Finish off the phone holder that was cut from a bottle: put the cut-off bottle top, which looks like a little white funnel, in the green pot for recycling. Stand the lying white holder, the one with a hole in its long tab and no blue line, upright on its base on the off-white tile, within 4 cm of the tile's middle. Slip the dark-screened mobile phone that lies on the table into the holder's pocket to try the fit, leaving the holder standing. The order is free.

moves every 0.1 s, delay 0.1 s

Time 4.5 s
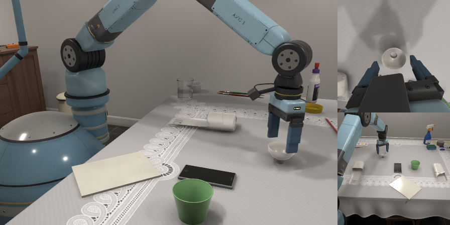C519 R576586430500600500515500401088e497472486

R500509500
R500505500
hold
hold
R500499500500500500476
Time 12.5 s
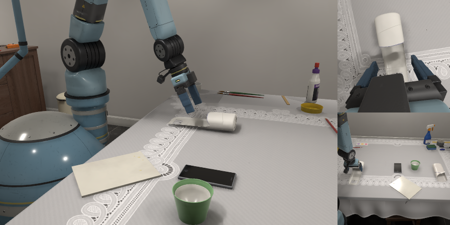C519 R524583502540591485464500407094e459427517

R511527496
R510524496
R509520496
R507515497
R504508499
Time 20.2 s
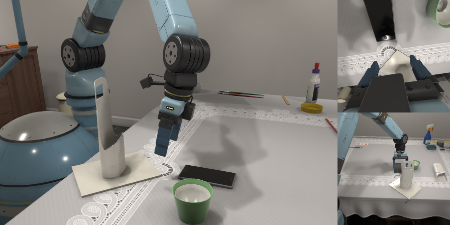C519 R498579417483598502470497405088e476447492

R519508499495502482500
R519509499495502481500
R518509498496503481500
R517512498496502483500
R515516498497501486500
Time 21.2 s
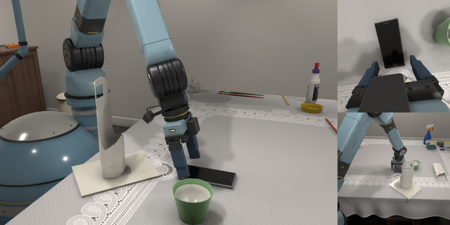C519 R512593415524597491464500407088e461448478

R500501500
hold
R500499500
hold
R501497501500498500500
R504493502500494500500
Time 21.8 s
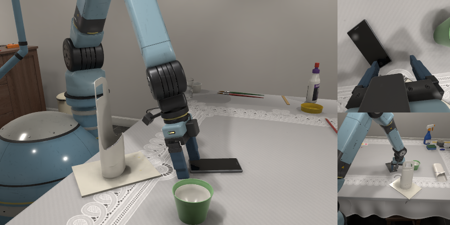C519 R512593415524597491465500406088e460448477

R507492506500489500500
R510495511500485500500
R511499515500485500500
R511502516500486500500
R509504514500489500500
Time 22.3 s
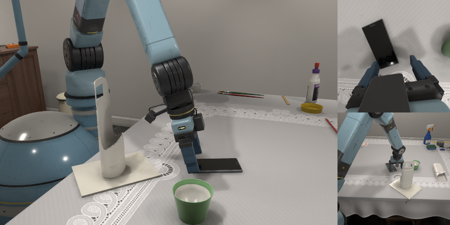C519 R517592421526597497488500401088e459448477

R507504511500492500500
R504502507500495500500
R502500503
hold
hold
R498503499500498499500
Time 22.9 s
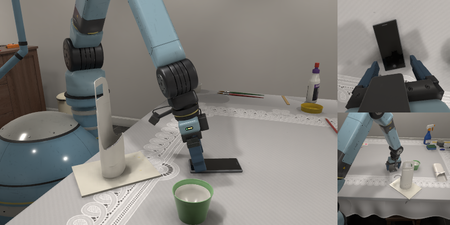C519 R519593424526597499496500400088e459449476

R496507499500495499500
R494508499500495500500
R496505500500496500500
R498503500
R499500499500499500500
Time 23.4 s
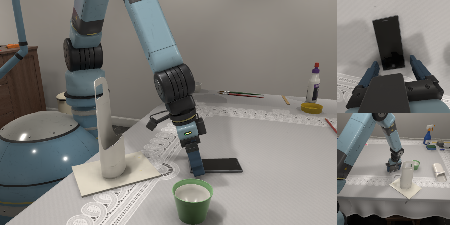C519 R518597424526596500503500400088e457451473

hold
R499499500500500500467
R499499500
hold
hold
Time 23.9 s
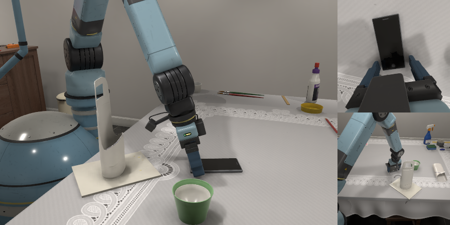C519 R518597424526596501503500400078e457451473

hold
hold
R500497500500500500490
R499487500500500501490
R497475499500500502500
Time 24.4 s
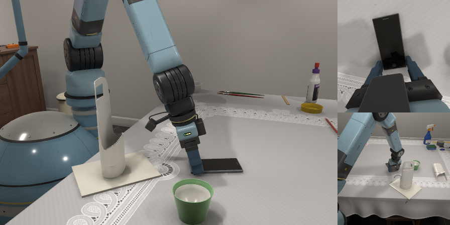C519 R517595424526597501503500400067e457450474

R492467499501501507500
R485465498501501514500
R482469498501501518500
R480474497501502519500
R479478497501502519500
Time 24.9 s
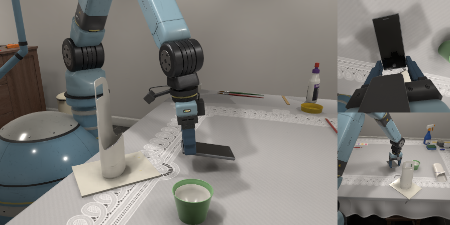C519 R510580423503600502501502400067e465443488

R479479497501502519500
R479479497501502519500
R479479497501502519500
R479478497501502519500
R479478497501502519500
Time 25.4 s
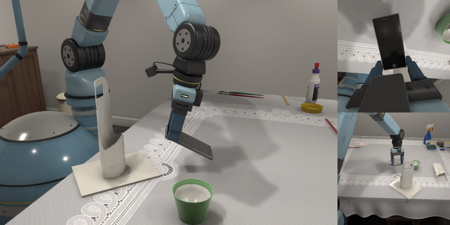C519 R499570422470595505496504400067e474444494

R479478497501501519500
R479478497501501520500
R480478498501502520500
R480477497501502519500
R480477497501502519500
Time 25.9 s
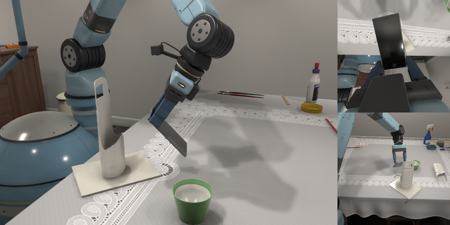C519 R489558420440580508492504400067e481448496

R480477497501502519500
R481476498501502520500
R480476497501501520500
R481476497501501519500
R481476498501502519500
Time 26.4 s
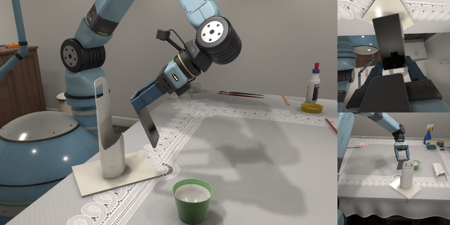C519 R479547419417555511488502401067e487453497

R481477498501502519500
R481479498501502518500
R479485499501502515500
R478492500501501512500
R481500501501500507500
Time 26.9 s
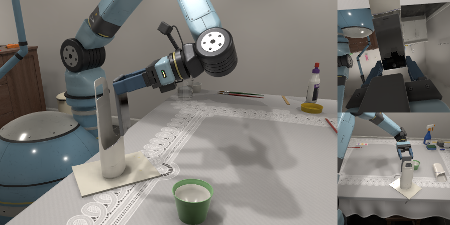C519 R468538419406529515484500401067e492458496

R486505501501500503500
R492504501
R497501500
hold
hold
hold
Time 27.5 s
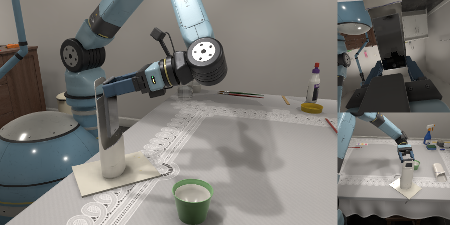C519 R464540419405527515484500401067e492458495

R499509500
R498520500499500500500
R498528500499500499500
R498530501
R497532501500500497500
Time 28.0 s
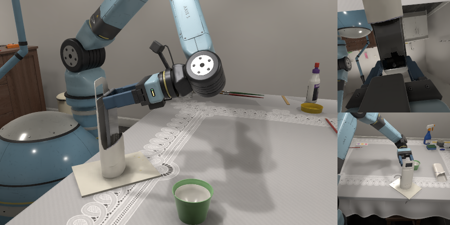C519 R464551419405528515484500401067e495463492

R497532501499499496500
R496527500499500496500
R497521500499500497500
R498514500500500498500
R500510500500500499516
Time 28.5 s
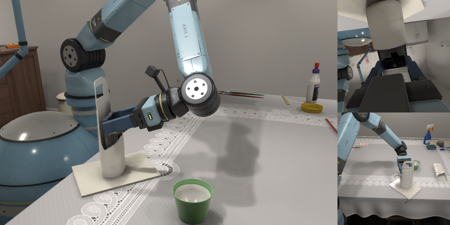C519 R462564419407533514485499401067e496468489

R500505500
hold
hold
hold
hold
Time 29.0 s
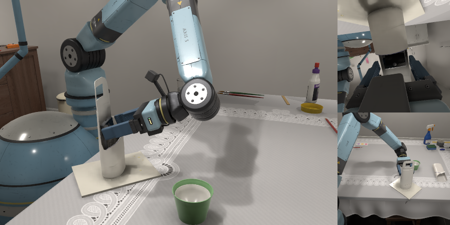C519 R463566419407533515484499401083e497469488

hold
hold
R511494498
R523489496500500500511
R534483495
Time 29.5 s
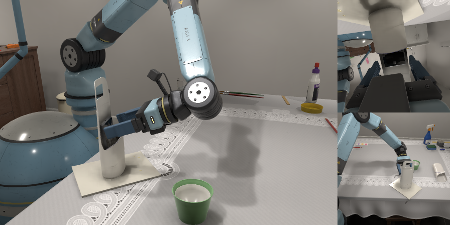C519 R467564419407533514484499401086e498470489

R537477494
R538473494
R534472495
R527476496
R520482497
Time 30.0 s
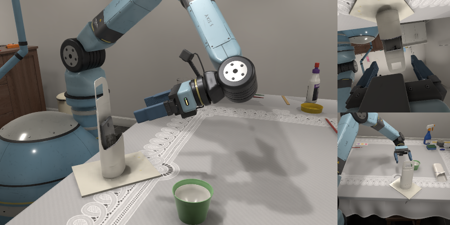C519 R485551416407533514484499401094e500470491

R511490498
hold
hold
hold
hold
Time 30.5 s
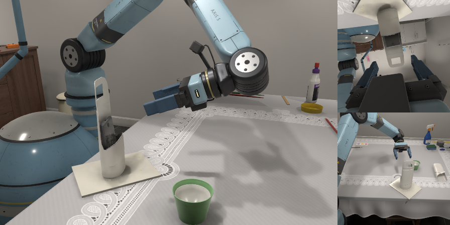C519 R488549415407533515484499401094e501471491

hold
hold
hold
hold
hold
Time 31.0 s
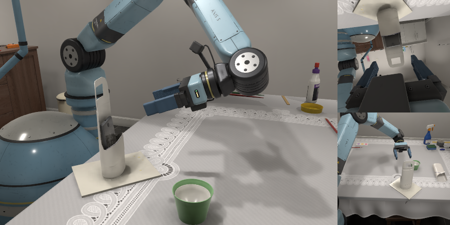C519 R488549415407533515484499401094e501471491

done
